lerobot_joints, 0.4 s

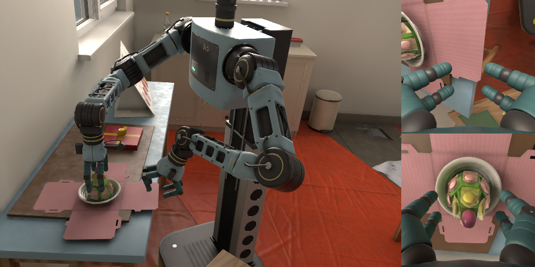R joints 62 -2 -77 62 60 -88 -12, 480 55 862, -1 0 -100, 29 96 0, 88, tips 18 -51 131, 19 53 131, -19 53 131, -19 -53 131. L joints 15 59 -68 138 10 -70 59, 319 143 829, 43 -15 -89, -84 30 -45, 40, tips 19 28 112, 19 -28 112, -19 -28 112, -19 28 112. Torso joints 744. Base. Camera 579 952 1510, -39 -79 -48, -91 41 7
{"right_j1.pos": 61.8, "right_j2.pos": -1.6, "right_j3.pos": -77.2, "right_j4.pos": 62.4, "right_j5.pos": 59.7, "right_j6.pos": -88.0, "right_j7.pos": -12.0, "right_grip.pos": 79, "right_thumb_x.pos": 18.4, "right_thumb_y.pos": -51.4, "right_thumb_z.pos": 130.9, "right_index_x.pos": 18.6, "right_index_y.pos": 53.0, "right_index_z.pos": 131.0, "right_middle_x.pos": -18.6, "right_middle_y.pos": 52.7, "right_middle_z.pos": 131.0, "right_ring_x.pos": -18.6, "right_ring_y.pos": -52.7, "right_ring_z.pos": 130.9, "left_j1.pos": 14.9, "left_j2.pos": 59.5, "left_j3.pos": -68.1, "left_j4.pos": 137.6, "left_j5.pos": 10.4, "left_j6.pos": -69.6, "left_j7.pos": 58.9, "left_grip.pos": 35, "left_thumb_x.pos": 18.6, "left_thumb_y.pos": 27.8, "left_thumb_z.pos": 112.1, "left_index_x.pos": 18.6, "left_index_y.pos": -27.9, "left_index_z.pos": 112.2, "left_middle_x.pos": -18.6, "left_middle_y.pos": -27.9, "left_middle_z.pos": 112.2, "left_ring_x.pos": -18.6, "left_ring_y.pos": 27.7, "left_ring_z.pos": 112.1, "t1.pos": 743.9, "forward.pos": 0.0, "left.pos": 0.0, "turn_left.pos": 0.0}

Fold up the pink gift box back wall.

{"right_j1.pos": 64.4, "right_j2.pos": 7.9, "right_j3.pos": -73.0, "right_j4.pos": 80.6, "right_j5.pos": 63.5, "right_j6.pos": -97.8, "right_j7.pos": -6.2, "right_grip.pos": 40, "right_thumb_x.pos": 18.5, "right_thumb_y.pos": -28.1, "right_thumb_z.pos": 112.4, "right_index_x.pos": 18.6, "right_index_y.pos": 28.6, "right_index_z.pos": 113.0, "right_middle_x.pos": -18.6, "right_middle_y.pos": 28.0, "right_middle_z.pos": 112.8, "right_ring_x.pos": -18.6, "right_ring_y.pos": -27.8, "right_ring_z.pos": 112.5, "left_j1.pos": 11.9, "left_j2.pos": 56.6, "left_j3.pos": -69.8, "left_j4.pos": 129.7, "left_j5.pos": 2.7, "left_j6.pos": -62.3, "left_j7.pos": 60.7, "left_grip.pos": 36, "left_thumb_x.pos": 18.6, "left_thumb_y.pos": 27.9, "left_thumb_z.pos": 111.8, "left_index_x.pos": 18.6, "left_index_y.pos": -28.0, "left_index_z.pos": 111.6, "left_middle_x.pos": -18.6, "left_middle_y.pos": -28.0, "left_middle_z.pos": 111.6, "left_ring_x.pos": -18.6, "left_ring_y.pos": 27.9, "left_ring_z.pos": 111.7, "t1.pos": 743.9, "forward.pos": 0.0, "left.pos": 0.1, "turn_left.pos": 0.0}
